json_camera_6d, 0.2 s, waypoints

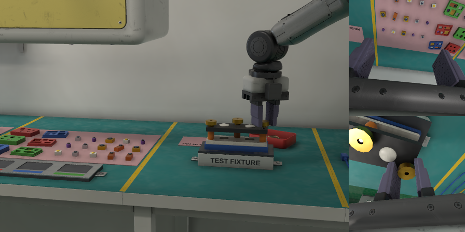R 210 10 1115, 0 98 22, 96 -6 28, 26. L -195 -186 1148, 0 98 22, -98 -4 18, 94. Base. Camera 369, 0 -97 -22
{"right": {"position": [0.210, 0.010, 1.115], "rotation": [-0.291, -0.213, 0.933, 0.957, -0.060, 0.284], "gripper": 0.026}, "left": {"position": [-0.195, -0.186, 1.148], "rotation": [-0.180, 0.218, -0.959, -0.984, -0.040, 0.175], "gripper": 0.094}, "base": [0.000, 0.000, 0.000]}

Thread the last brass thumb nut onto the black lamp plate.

{"right": {"position": [0.210, 0.010, 1.116], "rotation": [-0.189, -0.218, 0.957, 0.982, -0.037, 0.185], "gripper": 0.000}, "left": {"position": [-0.195, -0.186, 1.148], "rotation": [-0.180, 0.218, -0.959, -0.984, -0.040, 0.175], "gripper": 0.094}, "base": [0.000, 0.000, 0.000]}
